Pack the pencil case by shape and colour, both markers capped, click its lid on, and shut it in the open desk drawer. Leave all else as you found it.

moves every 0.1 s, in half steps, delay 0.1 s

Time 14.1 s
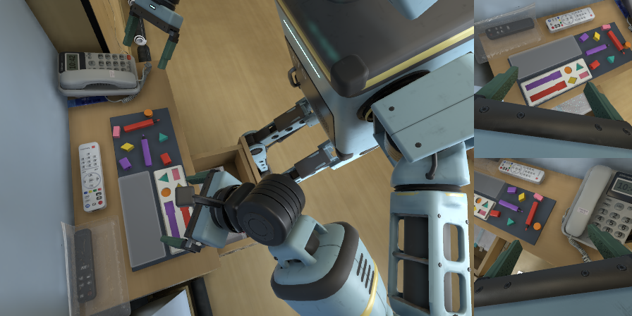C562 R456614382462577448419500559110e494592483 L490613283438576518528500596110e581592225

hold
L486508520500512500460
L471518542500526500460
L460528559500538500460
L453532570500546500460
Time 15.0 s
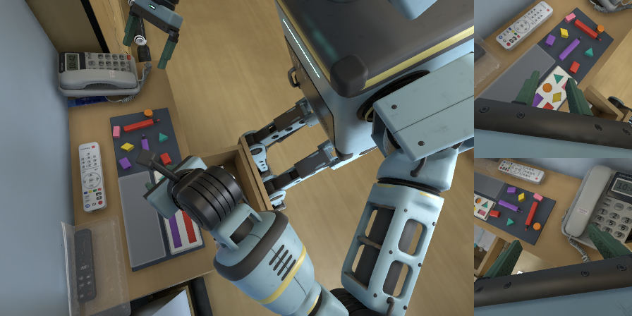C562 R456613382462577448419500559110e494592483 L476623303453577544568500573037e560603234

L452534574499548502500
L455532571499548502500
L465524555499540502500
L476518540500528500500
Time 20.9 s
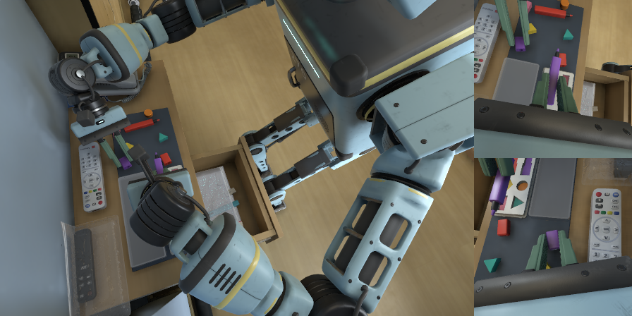C562 R451641318539575447420500440020e475604410 L476630306479577561595500532015e554604238

R536464535501520498500 L495502524
R547474551499526497500 L486500542
R555480558499530497500 L491500524
R558482549499530497500
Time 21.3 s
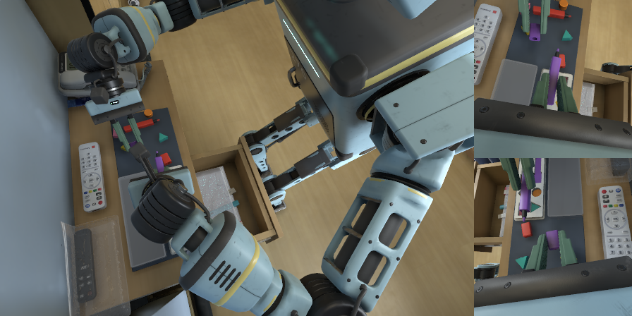C562 R459633326530575441411500454020e474606425 L476631309480577561595500532015e553605239

R550486530498524499500
R536492508500514500500
R521496485
R513498473
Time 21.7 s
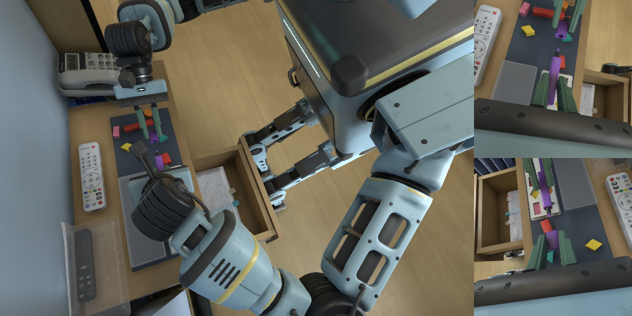C562 R468631331521575437405500469020e477609439 L476631309479577561595500532015e553605239

R507500477
R505500487500500500500
hold
hold
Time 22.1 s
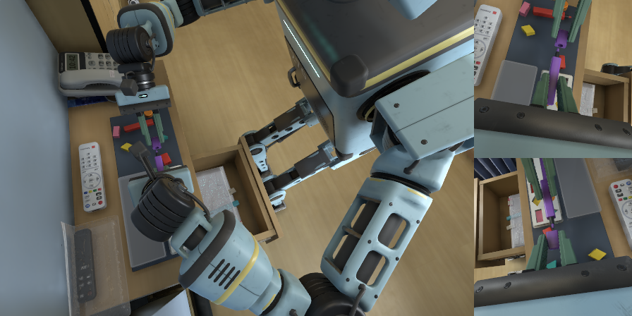C562 R470631327521575437405500468020e476609435 L476631309479577561595500532015e553605239

R499500497 L502500501
L501498503
R499502497
R499502497 L499500504
R501500496 L500500506
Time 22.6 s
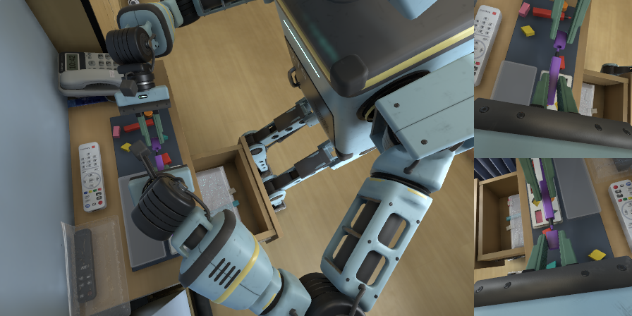C562 R470631327521575437405500468020e476609434 L476631310479577561595500532015e553605239

R503500493 L500500506
R504500491 L497500507
R504500491 L496500509
R502498490 L496500511
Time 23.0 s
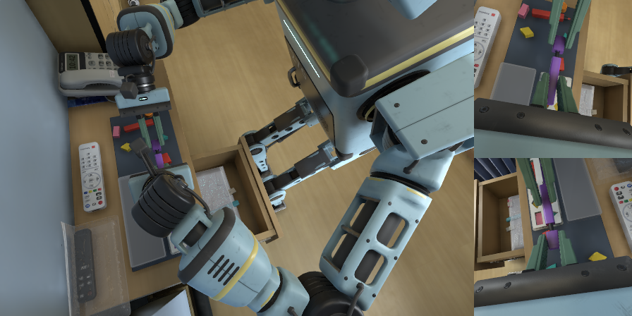C562 R470631325521575437405500468020e476609433 L476631311479577561595500532015e552605240

R502500490498500499500 L496500511
R504500491 L496500509502500501500
R508498486496500499500 L497498514
R508498484 L496498516506500502500
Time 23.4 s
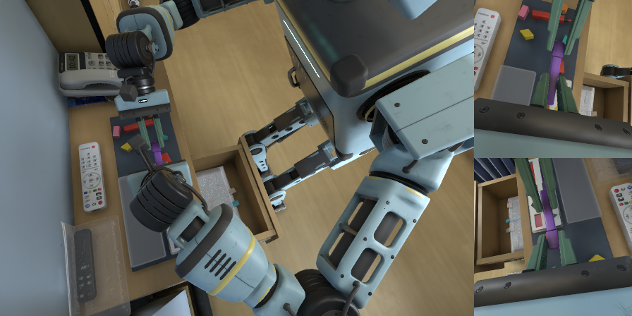C562 R470631324521575437405500469020e476609432 L475631312479577560595500532015e551605241

R509498482 L496498520
hold
hold
hold
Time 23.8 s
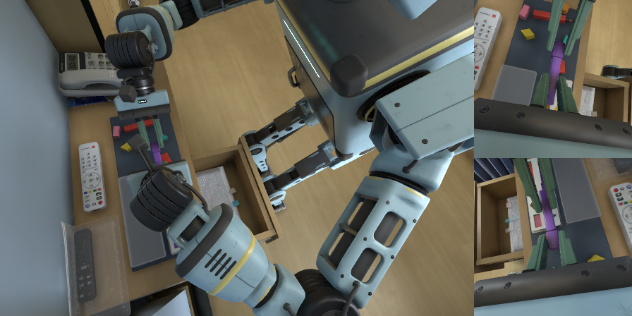C562 R470631324520576438405500469020e476609431 L475631312479577560594500533015e551605241

R512498481 L496500522
R512498479493498497500 L495500524
L497498525
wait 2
R510498487 L500498517
